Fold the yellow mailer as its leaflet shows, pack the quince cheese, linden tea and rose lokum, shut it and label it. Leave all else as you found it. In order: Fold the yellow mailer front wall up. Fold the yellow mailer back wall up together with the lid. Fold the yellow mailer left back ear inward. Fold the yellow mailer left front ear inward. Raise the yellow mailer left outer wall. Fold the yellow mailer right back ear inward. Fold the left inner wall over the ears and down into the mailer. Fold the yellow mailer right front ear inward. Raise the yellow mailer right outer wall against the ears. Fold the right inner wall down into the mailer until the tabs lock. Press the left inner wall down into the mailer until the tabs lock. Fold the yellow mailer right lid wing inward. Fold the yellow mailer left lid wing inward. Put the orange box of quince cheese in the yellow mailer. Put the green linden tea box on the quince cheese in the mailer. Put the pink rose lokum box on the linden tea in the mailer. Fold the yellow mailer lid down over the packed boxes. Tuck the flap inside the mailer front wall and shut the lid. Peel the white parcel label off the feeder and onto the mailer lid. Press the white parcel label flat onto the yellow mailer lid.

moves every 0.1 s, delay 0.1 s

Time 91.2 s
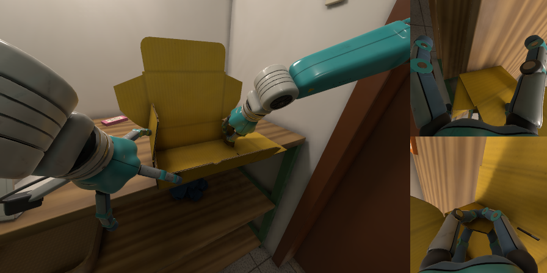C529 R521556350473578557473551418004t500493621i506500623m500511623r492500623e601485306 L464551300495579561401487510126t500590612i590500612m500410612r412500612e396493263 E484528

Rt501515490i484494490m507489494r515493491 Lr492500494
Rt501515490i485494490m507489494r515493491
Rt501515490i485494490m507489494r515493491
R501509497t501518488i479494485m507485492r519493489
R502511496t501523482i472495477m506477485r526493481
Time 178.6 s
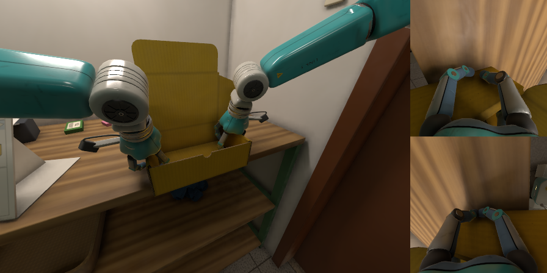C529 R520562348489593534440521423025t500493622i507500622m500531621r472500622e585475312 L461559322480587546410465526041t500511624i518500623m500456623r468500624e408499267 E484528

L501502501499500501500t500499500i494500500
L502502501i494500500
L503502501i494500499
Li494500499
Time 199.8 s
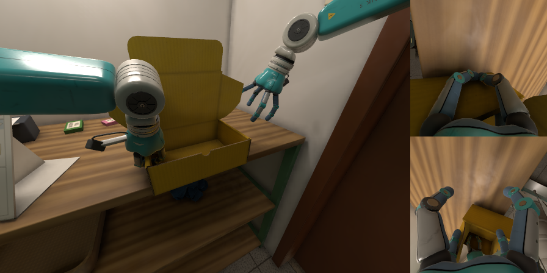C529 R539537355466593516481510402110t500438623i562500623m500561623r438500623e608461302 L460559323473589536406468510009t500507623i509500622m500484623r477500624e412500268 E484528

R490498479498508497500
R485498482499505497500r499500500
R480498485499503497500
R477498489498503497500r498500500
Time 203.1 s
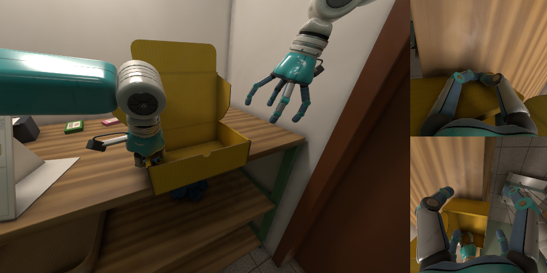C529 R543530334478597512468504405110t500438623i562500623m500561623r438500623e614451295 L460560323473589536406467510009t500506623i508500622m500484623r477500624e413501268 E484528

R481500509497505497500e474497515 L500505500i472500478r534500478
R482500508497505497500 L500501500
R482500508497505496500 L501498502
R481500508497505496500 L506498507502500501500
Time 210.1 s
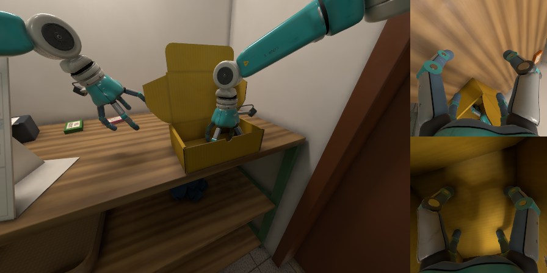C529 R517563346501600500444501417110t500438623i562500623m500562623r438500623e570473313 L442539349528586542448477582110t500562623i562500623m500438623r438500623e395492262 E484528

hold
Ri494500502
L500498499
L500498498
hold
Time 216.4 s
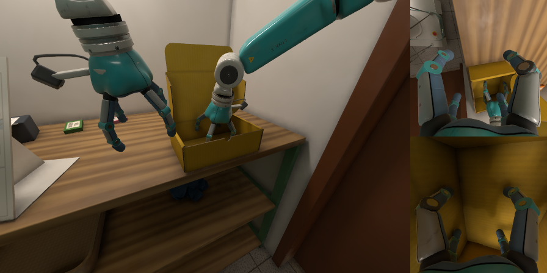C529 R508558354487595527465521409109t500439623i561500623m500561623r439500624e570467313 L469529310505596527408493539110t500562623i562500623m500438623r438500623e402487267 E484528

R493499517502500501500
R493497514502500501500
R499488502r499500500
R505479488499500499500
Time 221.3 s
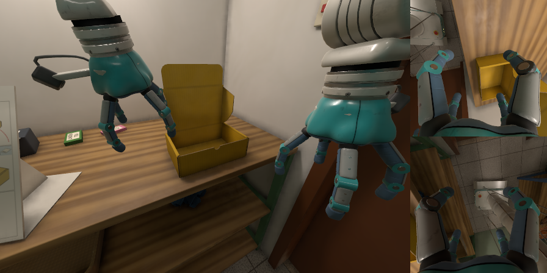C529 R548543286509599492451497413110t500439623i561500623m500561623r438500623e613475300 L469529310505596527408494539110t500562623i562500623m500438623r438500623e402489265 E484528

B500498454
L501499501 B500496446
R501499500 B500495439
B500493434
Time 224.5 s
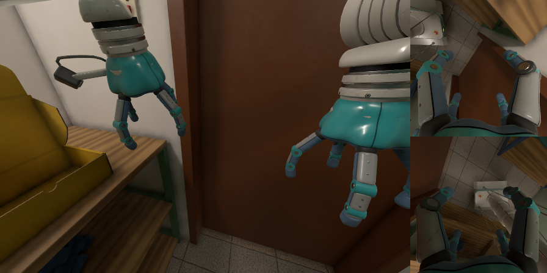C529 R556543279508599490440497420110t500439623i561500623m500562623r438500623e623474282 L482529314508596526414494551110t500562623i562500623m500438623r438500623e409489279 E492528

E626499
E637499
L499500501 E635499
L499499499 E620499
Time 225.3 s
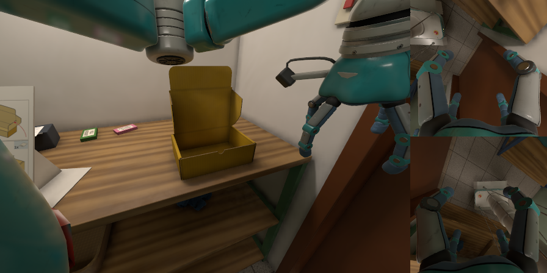C528 R579543216498599488400497496110t500439623i561500623m500562623r438500623e623475166 L558530295525596510485494599110t500562623i562500623m500438623r438500623e485489329 E543527

hold
hold
hold
hold
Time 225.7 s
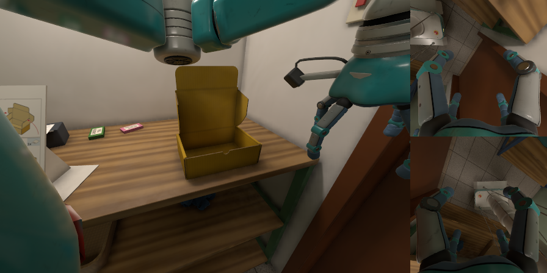C528 R578543215498599488400497497110t500439623i561500623m500562623r438500623e623475165 L559530295525596510486494599110t500562623i562500623m500438623r438500623e486489329 E543527

L484482498498493498500t500503500i503500500m500497500r498500500
L469465498495487496500
L462460500494485496500
L461463503494483496500
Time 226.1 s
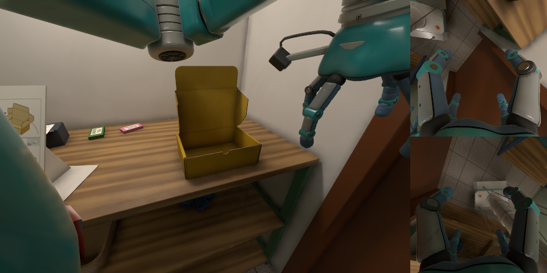C528 R578543215498599488400497497110t500439623i561500623m500562623r438500623e623475165 L548518294529595508471500596116t500564623i565500623m500436623r436500623e479486334 E543527

L460466506493482497500e468478517
L459469510492482498500e462475517
L457471514491482498500
L456476517491482499500
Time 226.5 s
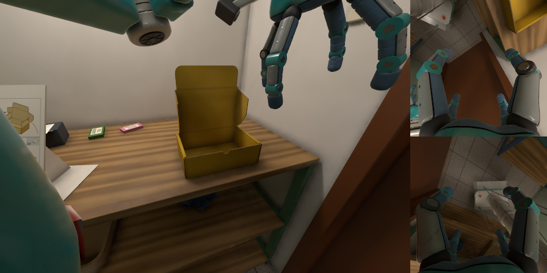C528 R578543215498599488400497497110t500439623i561500623m500562623r438500623e623475165 L533506298531595506449511585116t500565623i565500623m500435623r436500623e468479339 E543527

L456482521491481500500
L456486524490481500500
L456490526490482501500
L456494528491482502500
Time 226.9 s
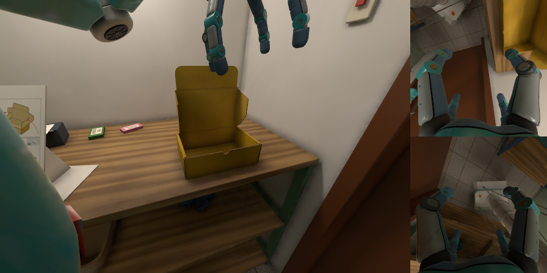C528 R578543215498599488400497497110t500439623i561500623m500561623r438500623e623475165 L511498309531595501425524562116t500565623i565500623m500435623r436500623e438475343 E543527

L457499530491482503500
L459502531491482503500
L460505532492483503500
L460508532492483504500
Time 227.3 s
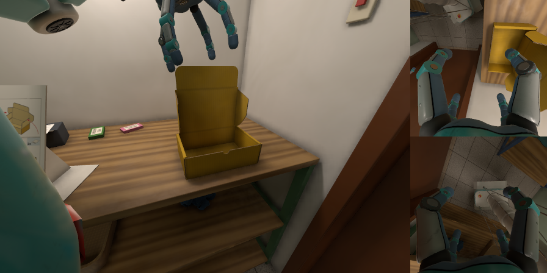C528 R578543215498599488400497497110t500439623i561500623m500561623r438500623e623475165 L495499321528596496412527539116t500565623i565500623m500435623r436500623e417473339 E543527

L460510532493483504500
L461512533494483504500
L462514532494484505500
L462516532494484505500
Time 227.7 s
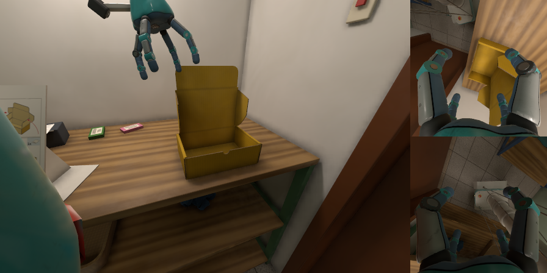C528 R578543215498599488400497497110t500439623i561500623m500562623r438500623e623475165 L475505337522597492403523509116t500565623i565500623m500435623r436500623e393459323 E543527

L463518532495484505500
L463519531495484506500
L462520530495484506500
L462521530496484506500
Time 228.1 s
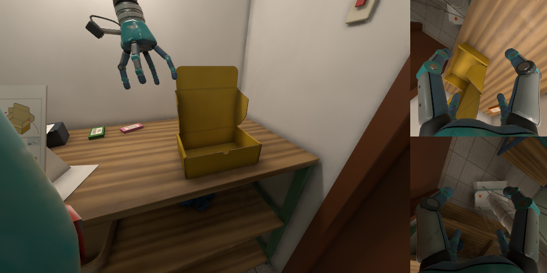C528 R578543215498599488400497497110t500439623i561500623m500562623r438500623e623475165 L458514351517598488402515484116t500565623i565500623m500435623r436500623e391447316 E543527

L463522529497484506500
L463523527497484506500
L462524526497484506500
L461525526498484506500
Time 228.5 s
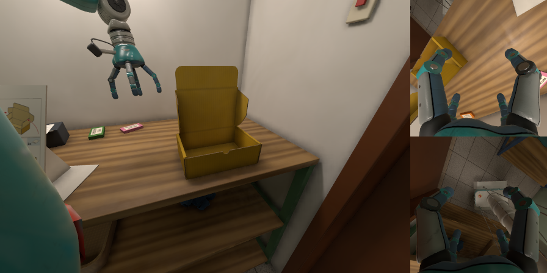C528 R578543215498599488400497497110t500439623i561500623m500562623r438500623e623475165 L444523362512598487408506462116t500565623i565500623m500435623r436500623e391449317 E543527

L461525524499483506500
L461525522500483506500
L460526520501483506500
L460526519501482505500
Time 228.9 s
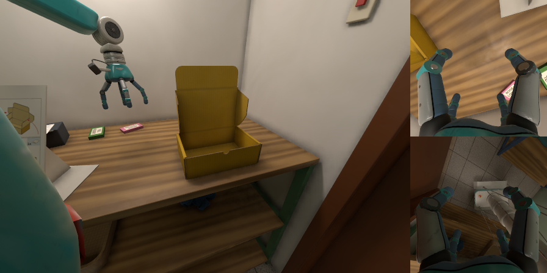C528 R578543215498599488400497497110t500439623i561500623m500561623r438500623e623475165 L427534372507599488420498440116t500565623i565500623m500435623r436500623e390456319 E543527

L459526516501481505500
L458525513502481505500
L456525509504481505500
L455525506505481504500
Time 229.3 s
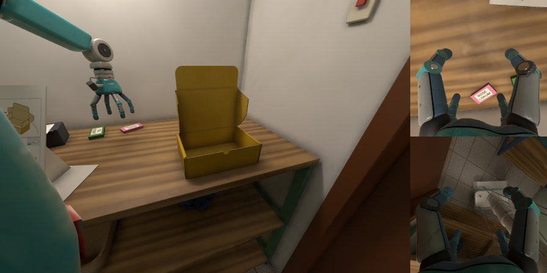C528 R578543215498599488400497497110t500439623i561500623m500561623r438500623e623475165 L408546379503600491441495420116t500565623i565500623m500435623r436500623e389464320 E543527

L454524502506480503500
L457521498506480502500
L473511497504488501500
L490503498
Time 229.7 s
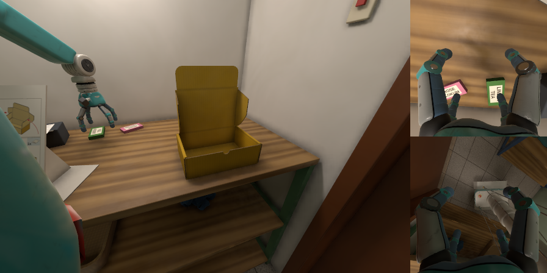C528 R578543215498599488400497497110t500439623i561500623m500562623r438500623e623475165 L389557380500600500467500406116t500565623i565500623m500435623r436500623e386465318 E543527

hold
L501499500500500500500
B501500499
B507500490
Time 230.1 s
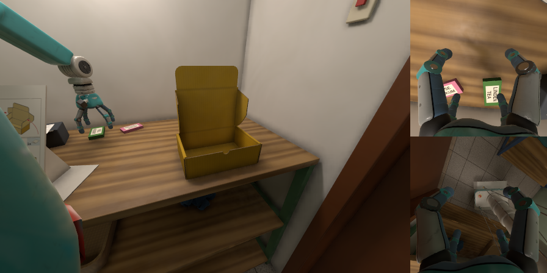C528 R578543215498599488400497497110t500439623i561500623m500562623r438500623e623475165 L389557380500600500467500406116t500565623i565500623m500435623r436500623e386465318 E543527

B517499473
L503499502 B527499458
L504498503 B534500451
R500499500 B536500446
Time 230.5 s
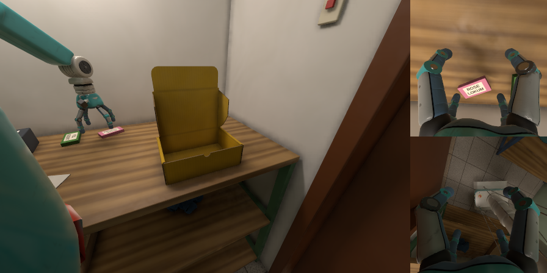C528 R578543215498599488400497497110t500439623i561500623m500561623r438500623e622475166 L389557380500600500467500406116t500565623i565500623m500435623r436500623e383465315 E543527

B534498448
B526497463
B515496486
R497498499 L495499496 B508495503
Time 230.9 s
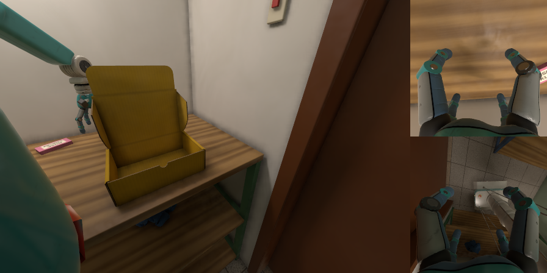C529 R578543214497599487400497497110t500439623i561500623m500561623r438500623e622474164 L389557380500600500467500406116t500565623i565500623m500435623r436500623e384465316 E543527

B512495503
B524495499
L506499504 B536496499
B546497501
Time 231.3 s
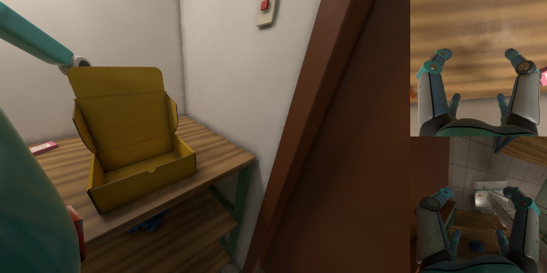C528 R578543215498599488400497497110t500439623i561500623m500561623r438500623e623475166 L389556380500600500467500406116t500565623i565500623m500435623r436500623e386465319 E543527

B553498496
B558498495
B560497494
B560497492
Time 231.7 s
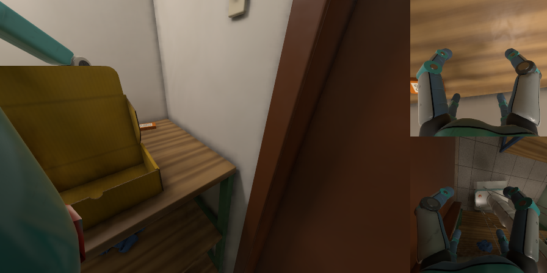C528 R578543215498599488400497497110t500439623i561500623m500562623r438500623e623475165 L389557380500600500467500406116t500565623i565500623m500435623r436500623e386465319 E543527

B557498495
B549498498
B539497500
B528497504
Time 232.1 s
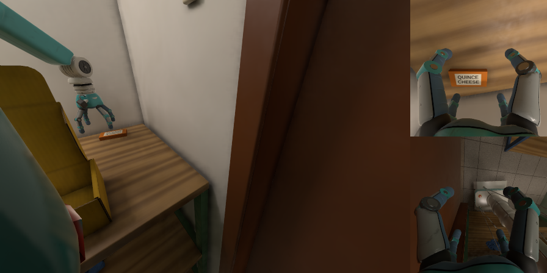C529 R578543215497599487400497497110t500439623i561500623m500562623r438500623e622474164 L388557380500600500467500406116t500565623i565500623m500435623r436500623e385465318 E543527

B516496512
hold
hold
hold
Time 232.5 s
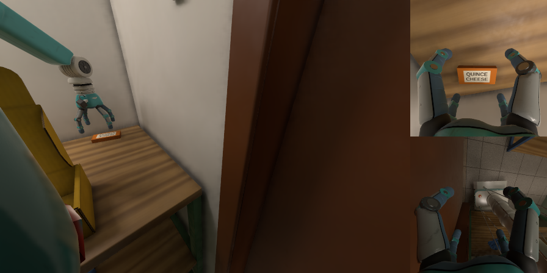C528 R578543215498599488400497497110t500439623i561500623m500561623r438500623e623475165 L389557380500600500467500406116t500565623i565500623m500435623r436500623e386465318 E543527

hold
hold
hold
hold
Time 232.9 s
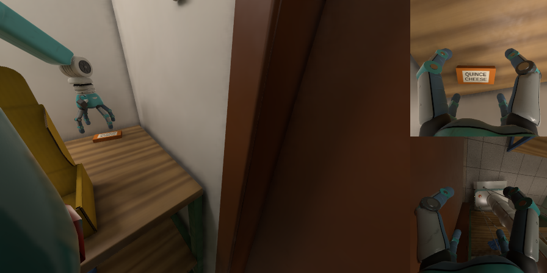C528 R578543215498599488400497497110t500439623i561500623m500561623r438500623e623475165 L389557380500600500467500406116t500565623i565500623m500435623r436500623e386465318 E543527

hold
hold
hold
B500500500
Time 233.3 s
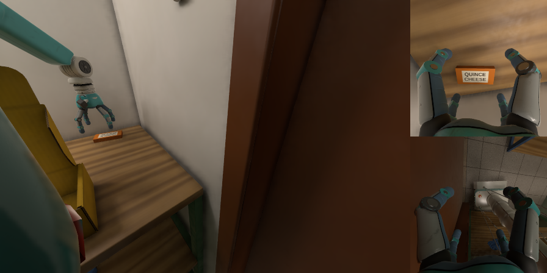C528 R578543215498599488400497497110t500439623i561500623m500562623r438500623e623475165 L389557380500600500467500406116t500565623i565500623m500435623r436500623e386465318 E543527

Le503497502
hold
Le503497503
hold
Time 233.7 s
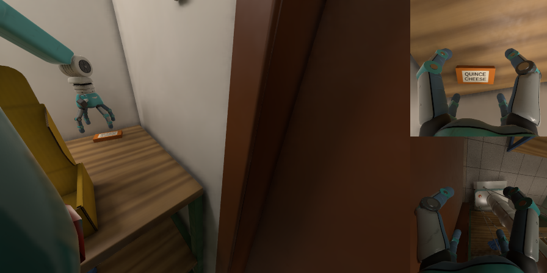C528 R578543215498599488400497497110t500439623i561500623m500562623r438500623e623475165 L389556380500600500467500406116t500565623i565500623m500435623r436500623e387464319 E543527

Le504496503
hold
L501498501
Le504497503
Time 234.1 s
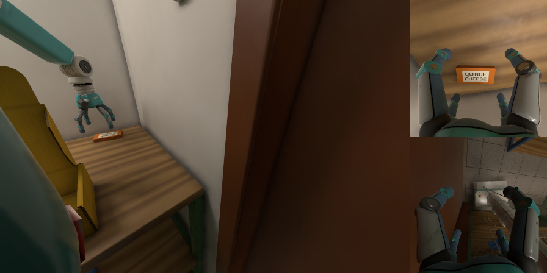C528 R578543215498599488400497497110t500439623i561500623m500561623r438500623e623475165 L389557380500600500467500406116t500565623i565500623m500435623r436500623e388463320 E543527

hold
hold
Le503497501
hold
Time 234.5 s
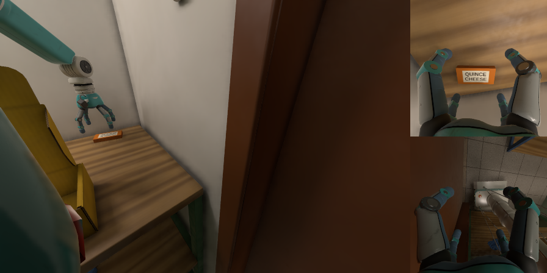C528 R578543215498599488400497497110t500439623i561500623m500562623r438500623e623475165 L388557380500600500467500406116t500565623i565500623m500435623r436500623e390461321 E543527

hold
L499499499e503497501
Le505496503
hold
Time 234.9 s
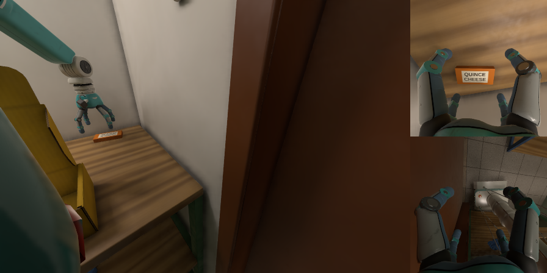C528 R578543215498599488400497497110t500439623i561500623m500562623r438500623e623475165 L389557380500600500467500406116t500565623i565500623m500435623r436500623e390461321 E543527

hold
Le504497502
hold
Le505496502
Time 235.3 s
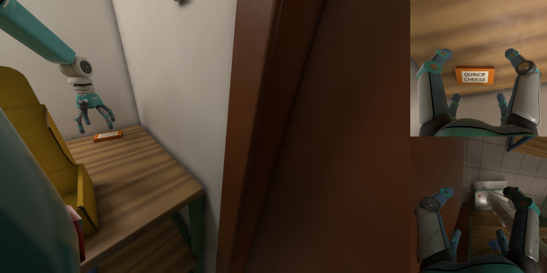C528 R578543215498599488400497497110t500439623i561500623m500562623r438500623e623475165 L389557380500600500467500406116t500565623i565500623m500435623r436500623e392460322 E543527

hold
L500498501e505497503
Le506496503
L500498500
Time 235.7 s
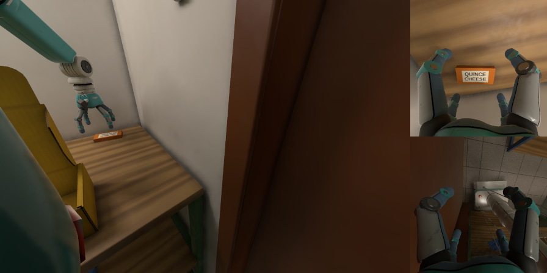C528 R578543215498599488400497497110t500439623i561500623m500562623r438500623e623475165 L389557380500600500467500406116t500565623i565500623m500435623r436500623e394458324 E543527

hold
hold
hold
hold
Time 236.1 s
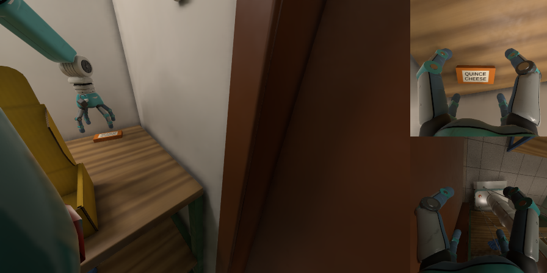C528 R578543215498599488400497497110t500439623i561500623m500561623r438500623e623475165 L389557380500600500467500406116t500565623i565500623m500435623r436500623e394458324 E543527

L499500501
L498506507
L497514514500501501500
L496518518
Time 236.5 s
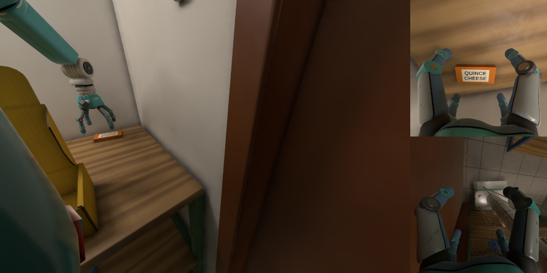C528 R578543215498599488400497497110t500439623i561500623m500561623r438500623e623475165 L388559382500600500467500406116t500565623i565500623m500435623r436500623e396459326 E543527

L496519517500501500500
L496518514e511529511
L496517511e507529507
L498516506e503524504
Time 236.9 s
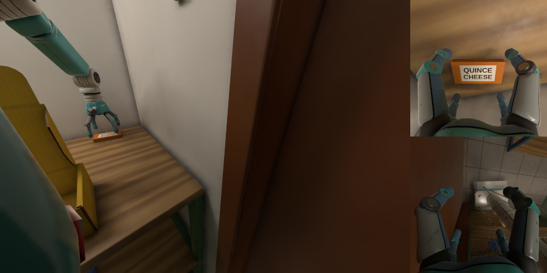C528 R578543215498599488400497497110t500439623i561500623m500562623r438500623e623474165 L386568390500600500466500406116t500565623i565500623m500435623r436500623e404473333 E543527

L500515502
L500513500
L500512500e499514498
L499507499
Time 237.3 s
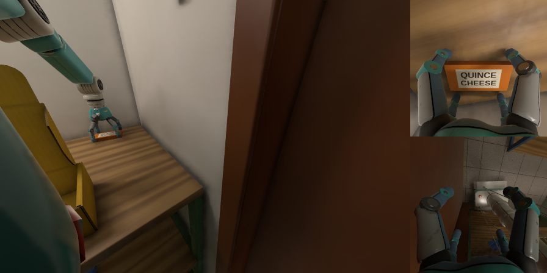C528 R578543215498599488400497497110t500439623i561500623m500561623r438500623e623474165 L386574391500600500466500406116t500565623i565500623m500435623r436500623e405478334 E543527

hold
hold
hold
hold
hold
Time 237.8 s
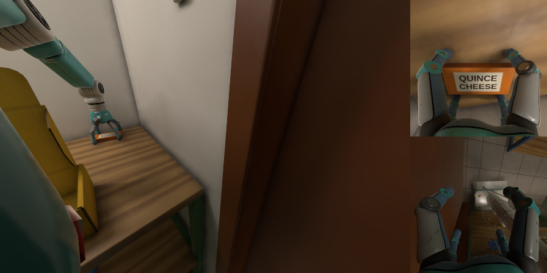C528 R578544215498599488400497497110t500439623i561500623m500561623r438500623e623475165 L386576390500600500466500406116t500565623i565500623m500435623r436500623e404482333 E543527

Lt500493500i494500500m500505500r505500500
L500499500
Li494500500m500505500r505500500
Li494500500m500505500r505500500
Li494500500m500505500r505500500
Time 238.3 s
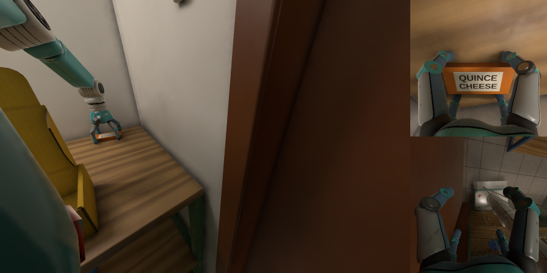C528 R578544215498599488400497497110t500439623i561500623m500561623r438500623e623475165 L386576390500600500466500406105t500558623i559500623m500440623r440500623e404482333 E543527

Lt500499500i494500500m500505500r506500500
Lt500498500i494500500m500505500r506500500
Lt500497500i494500500m500505500r506500500
Lt500497500i494500500m500505500r506500500
Lt500496500i494500500m500505500r506500500
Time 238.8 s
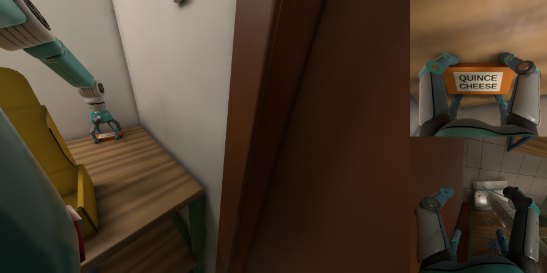C528 R578544215498599488400497497110t500439623i561500623m500562623r438500623e623475165 L386576390500600500466500406097t500556623i552500623m500446623r446500623e404482333 E543527

Lt500496500i499500500m500506500r506500500
Lt500496500m500506500r506500500
Lt500496500m500506500r506500500
Lt500496500m500505500r506500500
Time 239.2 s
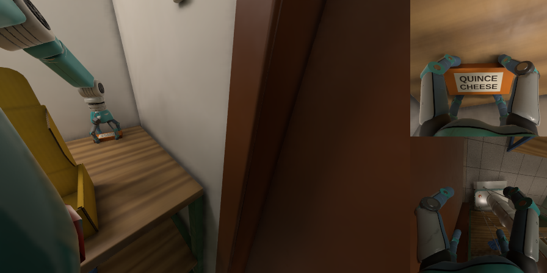C528 R578544215498599488400497497110t500439623i561500623m500561623r438500623e623475165 L386576390500600500466500406087t500552623i549500623m500451623r452500623e404482333 E543527

Lt500496500m500501500
Lt500499500i496500500m500503500r503500500
Lt500495500i488500500m500510500r509500500
Lt500490499i482500499m500517498r516500498
Lt500487499i482500498m500519497r519500497
